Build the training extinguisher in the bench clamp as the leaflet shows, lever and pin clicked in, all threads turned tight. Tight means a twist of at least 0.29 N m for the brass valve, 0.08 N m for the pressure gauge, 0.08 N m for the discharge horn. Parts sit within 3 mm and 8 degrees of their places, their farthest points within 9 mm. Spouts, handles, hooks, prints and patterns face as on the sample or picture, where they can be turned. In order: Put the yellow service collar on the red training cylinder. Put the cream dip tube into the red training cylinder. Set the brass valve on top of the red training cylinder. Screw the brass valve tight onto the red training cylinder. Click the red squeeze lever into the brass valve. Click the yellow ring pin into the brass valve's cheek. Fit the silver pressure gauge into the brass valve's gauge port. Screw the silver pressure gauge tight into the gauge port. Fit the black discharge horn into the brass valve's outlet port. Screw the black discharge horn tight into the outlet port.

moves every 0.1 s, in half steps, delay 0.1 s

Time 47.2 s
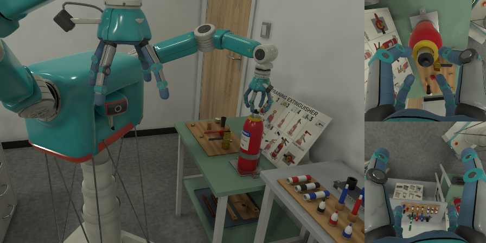C525 R479539363499600500540500592126t500427623i572500623m500572623r428500623e415519363 L581596502500600500435500424058t500535623i535500623m500464623r465500623e530540554

L476460545500504502500e482472545
L465498570500506502500
L464538576500508500500
L467566568500508500500
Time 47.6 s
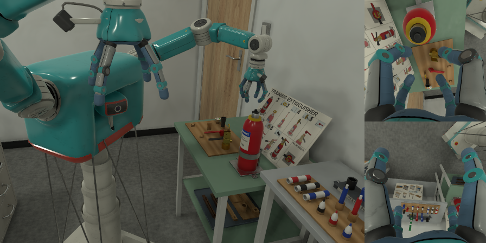C525 R479539363499600500540500592126t500427623i572500623m500572623r428500623e415519363 L575595515500600500433500426058t500535623i535500623m500464623r465500623e526537568

L469576562500508500500
L471576560500508500500
L471576560500508502500
L471578560500506502500
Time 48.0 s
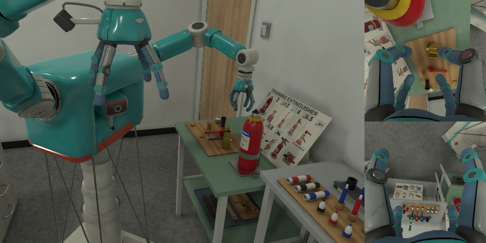C525 R479539363499600500540500592126t500427623i572500623m500572623r428500623e415519363 L569612528500600500428500430058t500535623i535500623m500464623r465500623e523542581

L471578560500506500500e484522545
L473578555500508500500e486520537
L478578543500508500500e495524522
L485574527500506500500
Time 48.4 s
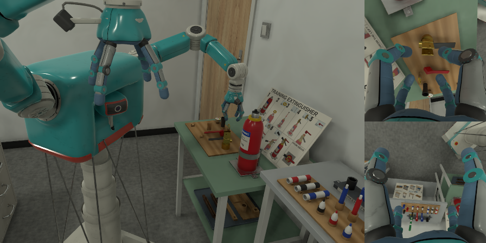C525 R479539363499600500540500592126t500427623i572500623m500572623r428500623e415519363 L564630539500600500425500434058t500535623i535500623m500464623r465500623e520547589

L493558512500504500500
L498538504500504500500
L500516502
hold
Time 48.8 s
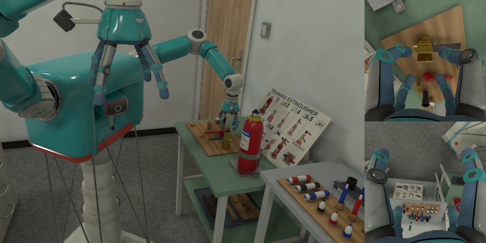C525 R479539363499600500540500592126t500427623i572500623m500572623r428500623e415519363 L563640541499600500423500436058t500535623i535500623m500464623r465500623e522551589

L498498500
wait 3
L498506500
L500520500
L500542502
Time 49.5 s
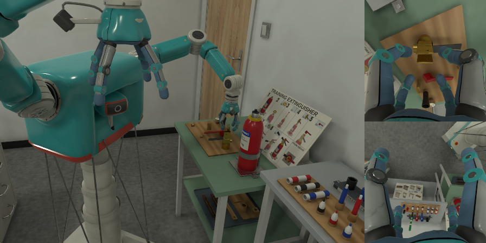C525 R479539363499600500540500592126t500427623i572500623m500572623r428500623e415519363 L563641541500600500423500436058t500535623i535500623m500464623r465500623e522552588

L500560502
L498570502
L498572500e519532477
L498560500
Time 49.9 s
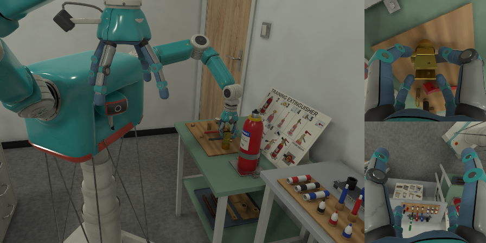C525 R479539363499600500540500592126t500427623i572500623m500572623r428500623e415519363 L563657541499600500423500436058t500535623i535500623m500464623r465500623e526559585

L500542500
L500526502500498498500
L498516500
hold
